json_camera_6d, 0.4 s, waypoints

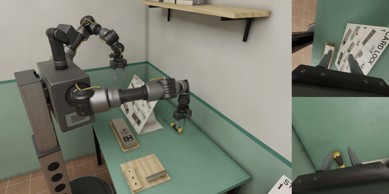R 229 190 1288, -1 88 48, -91 20 -38, 46. L -190 -147 1414, -1 88 48, 88 -22 42, 50. Base. Camera 874, 1 -88 -48
{"right": {"position": [0.229, 0.190, 1.288], "rotation": [0.425, 0.434, -0.795, -0.905, 0.197, -0.377], "gripper": 0.046}, "left": {"position": [-0.190, -0.147, 1.414], "rotation": [-0.476, -0.424, 0.771, 0.880, -0.223, 0.420], "gripper": 0.050}, "base": [0.000, 0.000, 0.000]}

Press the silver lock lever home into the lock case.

{"right": {"position": [0.229, 0.190, 1.287], "rotation": [0.425, 0.435, -0.794, -0.905, 0.197, -0.376], "gripper": 0.046}, "left": {"position": [-0.190, -0.147, 1.413], "rotation": [-0.476, -0.425, 0.770, 0.880, -0.224, 0.420], "gripper": 0.050}, "base": [0.000, 0.000, -0.123]}
